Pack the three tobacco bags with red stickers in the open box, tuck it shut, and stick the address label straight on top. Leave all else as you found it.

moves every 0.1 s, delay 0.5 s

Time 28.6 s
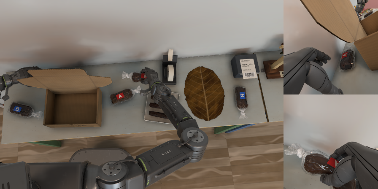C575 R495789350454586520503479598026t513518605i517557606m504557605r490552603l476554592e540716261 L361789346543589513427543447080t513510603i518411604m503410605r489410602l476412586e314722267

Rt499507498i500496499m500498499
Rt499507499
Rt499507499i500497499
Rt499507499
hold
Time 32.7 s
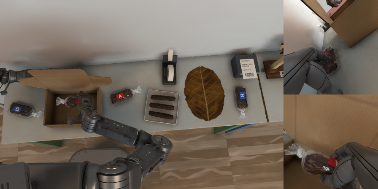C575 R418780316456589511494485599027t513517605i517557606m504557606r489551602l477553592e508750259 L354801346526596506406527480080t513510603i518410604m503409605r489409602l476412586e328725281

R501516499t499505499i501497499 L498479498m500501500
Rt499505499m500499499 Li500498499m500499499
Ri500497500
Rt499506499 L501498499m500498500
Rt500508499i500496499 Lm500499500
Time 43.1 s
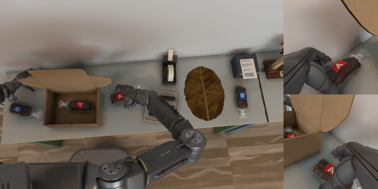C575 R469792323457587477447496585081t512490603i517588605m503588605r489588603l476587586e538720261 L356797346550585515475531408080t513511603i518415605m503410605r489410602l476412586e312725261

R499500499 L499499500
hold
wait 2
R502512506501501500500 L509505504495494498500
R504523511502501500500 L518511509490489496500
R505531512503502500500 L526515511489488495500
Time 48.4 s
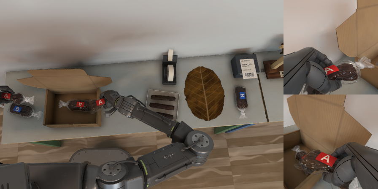C575 R452766310454586480464503593020t513524604i517559605m503555605r490553603l477555592e543712258 L343769319555583503476519405026t514484605i517443606m503447605r489449603l476449592e295695238

R500500498t500510498 Lt500484497i500507498
Rt500509498m500498500 Lt500485497
Rt500508498i500494499 Lt500487498i500506499
Rr500498500 Lt499488498m500503499
Rt500508498m501498499 Lt499489498
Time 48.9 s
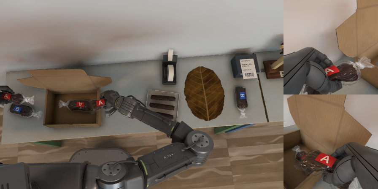C575 R452766310454586480464503593022t513522604i517559606m503555605r490553602l476554592e543712258 L343769319555583503476519405026t514484605i518444605m504447605r490450603l477450592e295695238

Lt499490498i500505499
Lt499492499m500502499
Rt501512498i500493499 Lt499492499i500504499
Rt501515497i500491498m500497499
Rt501516496i500490498m500496499 Lt499490499
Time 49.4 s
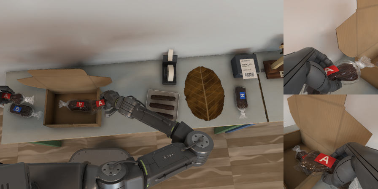C575 R452767310454586480464503593025t513520605i517560606m503556605r489553603l476554592e543712258 L343769319555583503476519405025t514484605i518444606m503447606r490450603l477450592e295695238

Rt501513497i500492498 Lt500489499i500506499
Rt500510497m500497499 Lt500488498m500504499
Rt500508498i500494498m500498499
Rt500507499i500495499 Lt500489499i499505499m500503499
Rt500510498i500494499 Lt499491499i499504499
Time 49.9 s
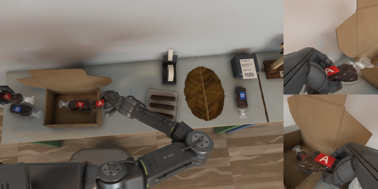C575 R452767310454586480464503593022t513522604i517559606m504555605r489552603l476554592e543712258 L343769319555583503476519405029t513486605i518443606m503446606r490450603l477450592e295695238

Rt501514497i500492499m500497499 Lt499492499
Ri500491498
Rt501513497i500492498 Lt499492499i500504499
Rt500510497m500498499
Rt500509498i500494499 Lt500489499i500505499
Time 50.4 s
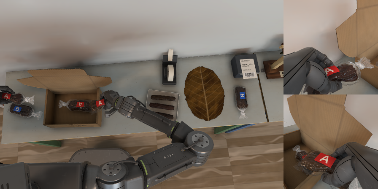C575 R452767310454586480464503593025t513520605i517560606m504555605r489552603l476554592e543712258 L343769319555583503476519405028t514486605i518443606m503447606r490450603l477450592e295695238

Rt500508498 Lt500488499i500506499r500502499
Rt500511498i500493499 Lt500487498
Rm500497499 B495499500
Rt500512497 Lt499490499i500505499 B483497500
Lt499492499i500504499 B468495500
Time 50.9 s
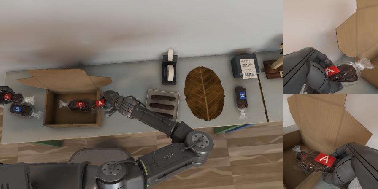C575 R452767310454586480464503593023t513521604i517559605m504555605r489552603l476554592e543712258 L343769319555583503476519405029t513487605i518443606m503447606r490450603l477450592e295695238

Rt500510498 B455493500
Rt500509498i500493498m500498499 Lt499492499 B448492500
Lt499492499i500504499 B447492500
Rt500508499i500494499m500498500 B452493500
Rt500510498i500493499 Lt499490499i500505499 B464495500
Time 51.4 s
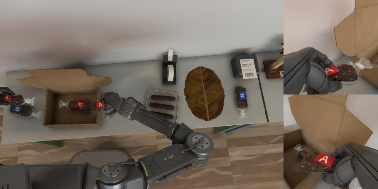C575 R453767305454586479464503593023t513522604i518559606m503556605r489552603l476554592e545712251 L344770313555583502476519405028t514486605i518443606m503446606r489450603l477450592e296694231

Rt501513497i500492498m500497499 Lt500488499i500506499 B479497500
Rt501512497i500492498 Lt500486498
Rt500510498i500493499m500498499 Lt500487498
Lt499489499i499505499
Rt500510498 Lt499491499i499504499
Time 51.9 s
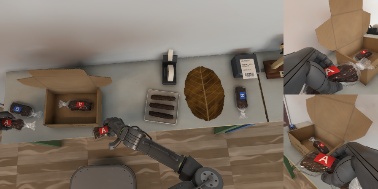C575 R458766277454586480464502593025t513520605i518560606m503556605r489552603l476554592e549712226 L349768285555583503476520405030t513487605i518443606m503446606r489450603l477450592e300695206

Lt499492499
Rt500509498i499494498 Lr500503499
Rt500508499 Lt499492499i500504499l500501500
Rt500507499i500495499
Rt501510498i500493499
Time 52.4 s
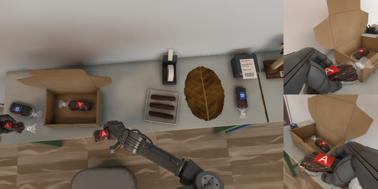C575 R458767277454586479464503593024t513521605i518560606m503555605r489552603l476554592e549712225 L349769286555583503476519405028t513486605i518443606m503446606r489450603l477450592e301695205

Rt501513497i500492499m500497499 Lt500490499i500505499
Lt500488499
Rt501511497
Rt500510498i500493499
Rm500498499 Lt499490499
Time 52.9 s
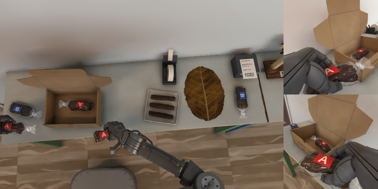C575 R458767276454586480464503593026t513519605i518560606m503556605r489552603l476554592e549712224 L349769285555583503476519405030t513487605i517443606m503446606r489450603l476450592e301695204

Lt499491499
Rt500509498i500494498 Lt499492499i500504499
Rt500508499
hold
Rt501511498i500493499 Lt499492499
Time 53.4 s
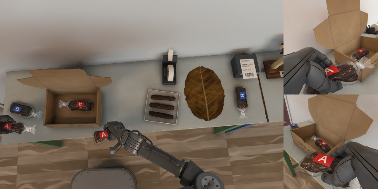C575 R458767276454586480464503593024t513521604i518560606m503555605r489552603l476554592e549712224 L349769285555583503476519405029t513486605i518443606m503446606r489450603l476450592e301695204

Rt501515496i500492498m501497499
hold
Rt501513497 Lt500490499
Rt501513497i500492499m500497499 Lt500486498i500506499
Rt501515496i500490498m500496499 Lm501504499
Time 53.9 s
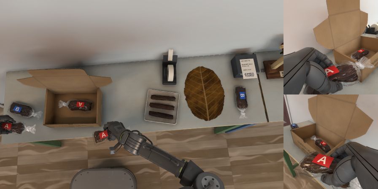C575 R458767276454586480464503593026t512519605i518560605m503556605r489552603l476553592e549712224 L349769285555583503476519405030t513487605i518443606m503446606r489450603l476450592e301695204

Lt500486498
Rt501513497i499491498
Rt500510497i499493498m500498499 Lt499490499m500503499
Rt500508498i500494499 Lt499491499i500505499m500502499
Rt500507498i500494499 Lt499492499i500504499
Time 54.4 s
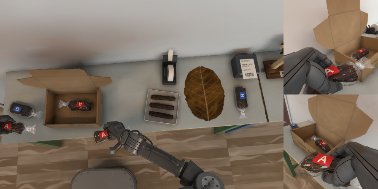C575 R458767276454586480464503593021t513523604i518559605m504555605r489552603l476553592e549712224 L349769285555583503476519405028t513486605i518443606m503447606r489450603l476450592e301695204

hold
Rt500510498 Lt499492499
Rt501512497i500492498
Rt501514497i500491498m500497499
hold
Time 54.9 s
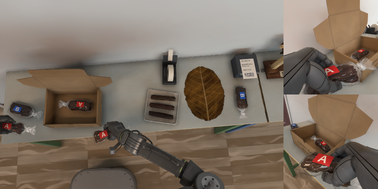C575 R458767276454586480464503593023t513522604i518560606m504555605r489552602l476553592e549712224 L349769285555583503476519405028t513486605i518443606m503447606r489450603l476450592e301695204

Rt501515497i500491498 Lt500490499
Rt501513497
Rt501511497i500492498
Rt500509498i500493499
Rt500508498m500498499
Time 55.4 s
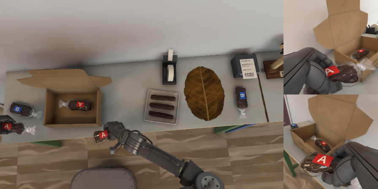C575 R458767276454586480464503593022t513523604i518559605m504555605r489552602l476553592e549712224 L349769285555583503476519405029t513487605i518443606m503447606r489450603l476450592e301695204

Rt500507498i500494499
Rt500507499
hold
Rt500511498
hold
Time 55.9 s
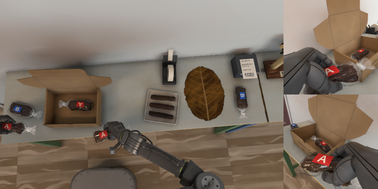C575 R458767276454586480464503593023t513522604i518560606m504555605r489552602l476553592e549712224 L349769285555583503476519405029t513487605i518443606m503447606r489450603l476450592e301695204

Rt501511498
Rt501510498 Lt500489499i499505499
hold
Rt500509498
Lt499490499
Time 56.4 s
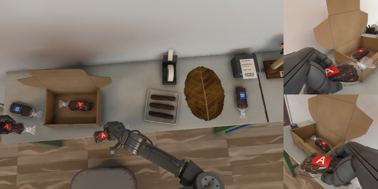C575 R458767276454586480464503593025t513520605i518560606m504556605r489552602l476553592e549712224 L349769285555583503476519405029t513487605i518443606m503447606r489450603l476450592e301695204

Lt499491499
Rt501510498 Li500504499
Rt501511498 Lt499492499
Ri500493498
hold
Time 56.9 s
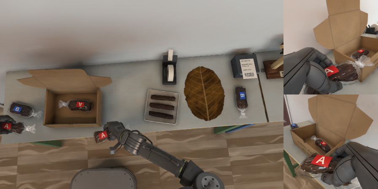C575 R458767276454586480464503593025t513520605i518560606m504556605r489552602l476553592e549712224 L349769285555583503476519405029t514486605i518443606m503447606r489450603l476450592e301695204

Lt499489499i500505499
Rt501512497i499493499 Lt500487498i500506498m500504498
Rt501514497i499492499m500497499 Lt500486498i500507498
hold
Ri500491498 Lt500485498i499507499
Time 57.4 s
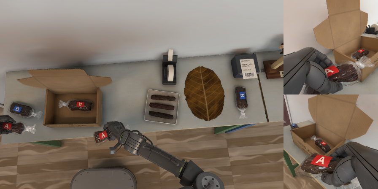C575 R458767276454586480464503593025t513520605i518560605m504556605r489552602l476553592e549712224 L349769285555583503476519405030t513487605i518442606m503446606r489450603l476450592e301695204

Rt500511497i500492498 Lt500484497m500504499
Rt500509498i500493498 Lt500485497
Rt500508498i500494499m500498499 Lt499488498i500506498m500503499
Lt499491499i500505499
Rt501510498i500493499m500497499 Lt499492499m501502499
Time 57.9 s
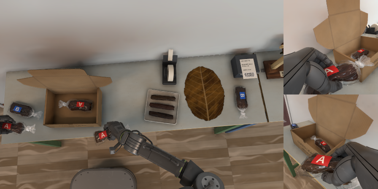C575 R458767276454586480464503593023t513523604i517560606m504556605r489552602l476553592e549712224 L349769285555583503476519405027t514485605i518444606m503447605r489450603l476450592e301695204

Rt501511497i500492498 Lt499493499i500504499
hold
Lt499492499
Rt501512497i500491498 Lt499492499i500504499
Rt501515496i500490498m500496499 Lt499491499
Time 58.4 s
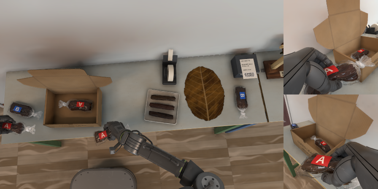C575 R458767276454586480464503593024t513521604i517560606m503556605r489552602l476553592e549712224 L349769285555583503476519405027t514485605i518443606m503447606r489450603l476450592e301695204

Lt499490499i500505499
Rt501515496 Lt500488499m500503499
Rt501513497 Lt500487498i499506499
Rt501511497i500492498 Lt500488498
Rt500510498m500497499 Lt500490499i499505499
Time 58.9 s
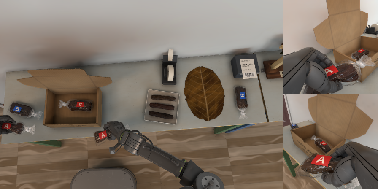C575 R458767276454586480464503593022t513523604i517559605m503555605r489552602l476553592e549712224 L349769285555583503476519405029t513486605i518443606m503447606r489450603l476450592e301695204

Rt500508498i500493499m500498499 Lt499492499
Li500504499
Rt500508498i500494499 Lt499492499m500502499
Rt500508499
Li500504499
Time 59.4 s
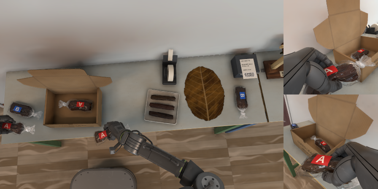C575 R458767276454586480464503593021t513524604i517559605m503555605r489552602l476553592e549712224 L349769285555583503476519405027t513485605i517443606m503447606r489450603l476450592e301695204

Lt500490499i500505499m501503499
Lt500489499
Rt501509498i500494499m500498499 Lt500488498i500506498m501504499
Rt501508498
Ri500495499 Li500505499m500503499
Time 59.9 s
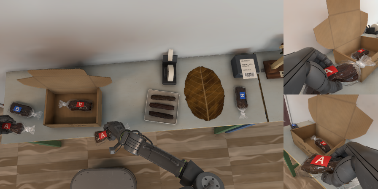C575 R458767276454586480464503593025t512520605i517560606m503556605r489552602l477553592e549712224 L349769285555583503476519405029t513486605i518443606m503446606r489450603l476450592e301695204

Ri500494499
Rt501512497i500492498m500497499 Lt500487498i499506499m500504499
Rt501515497i500491498m500496499
Rt501516496i500490498
Rt501517496i500490498m500496499 Lt500489499i500505499m500503499
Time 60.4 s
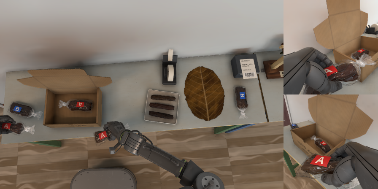C575 R458767276454586480464503593026t512519605i517560606m503556605r489552602l477553592e549712224 L349769285555583503476519405027t513485605i518444605m503447606r489450603l476450592e301695204

Rt501514497 Lt499491499i500504499
Rt501511497i500492498 Lt499492499m500502499
Rt501508498i500493499m500497499 Li500504499
Rt501506499i500494499m500498499 Lt499492499i500504499
Rt500505499i500495499
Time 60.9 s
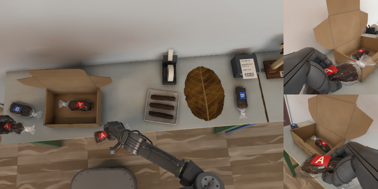C575 R458767276454586480464503593021t513523604i517559606m503555605r489552602l477553592e549712224 L349769285555583503476519405026t514485605i518444606m503447606r489450603l476450592e301695204

Rm500498499 Lt499492499
Rt500506499i500495499m500498499
Rt501508499
Rt501510498i500493499m500497499 Lt500490499
Rt501512498 Lt500488499i499505499
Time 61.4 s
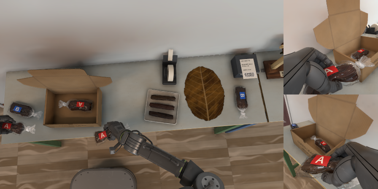C575 R458767276454586480464503593025t513520605i517560606m503556606r489552602l477553592e549712224 L349769285555583503476519405029t513486605i518443606m503447606r489450603l476450592e301695204

Lm501503499
hold
Lt500490499i500505499
Rt500508498 Lt500491499
Rt500507499i500494499 Lt499492499i500504499
